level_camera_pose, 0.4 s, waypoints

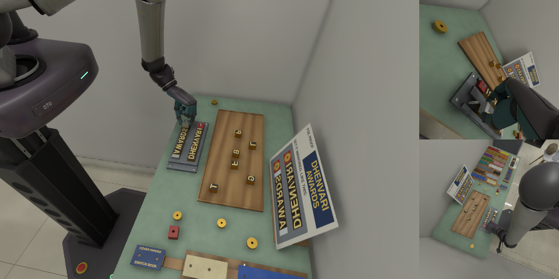R -83 550 602, -5 91 -40, 99 -2 -16, 11, tips 15 28 125, 15 63 126, 6 44 67, -10 41 59, -22 41 53. Base. Camera 610, 1 73 68, 100 -1 0
R479638401495591460599498484011t500500500i500500500m500500500r500500500l500500500 B500500500

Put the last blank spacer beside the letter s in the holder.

R479643400496592460599497485000t500509498i501491498r499500501l501499501
